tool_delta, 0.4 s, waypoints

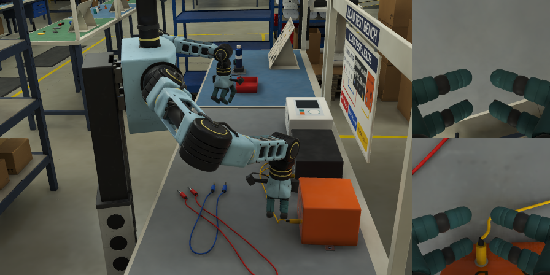R 168 725 1091, -7 100 1, 13 0 99, 16, tips 19 -16 110, 19 16 109, -19 16 109, -19 -16 109. L 52 636 1811, 0 100 0, -50 0 -87, 16, tips 19 16 109, 19 -16 109, -19 -16 109, -19 16 109. Base. Camera 776, -2 40 92, 100 4 0

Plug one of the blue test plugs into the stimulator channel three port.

R556551490504501452500t500500500i500500500m500501500r500500500 L500500500500500500499t500499499i500501500m500500500r500500500 B500499500
